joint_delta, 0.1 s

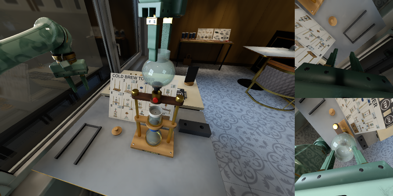R joints 146 -12 -96 45 -101 137 115, 482 79 463, 0 1 -100, 96 -27 0, 53. L joints 125 73 -93 99 149 -134 -66, 478 432 283, 0 0 -100, -60 80 0, 38. Torso joints 211. Base. Head 17 39. Camera 206 26 535, 74 23 -63, 30 -95 0

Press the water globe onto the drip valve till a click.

R501498496496500505494490 B500500500 E500501
